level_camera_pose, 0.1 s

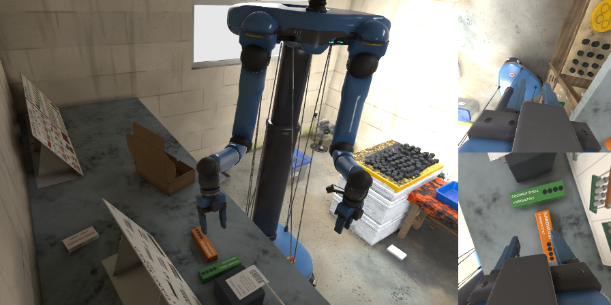R 5 798 781, 15 94 -32, -89 -1 -46, 65. L 489 803 822, 0 100 0, -82 1 -57, 36. Base. Camera 1739, 4 52 85, 100 -8 0
R501699445515594468411499454065 L622701455500600500418501443036 B500500500

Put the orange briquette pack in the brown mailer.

R494703445516595473414500450065
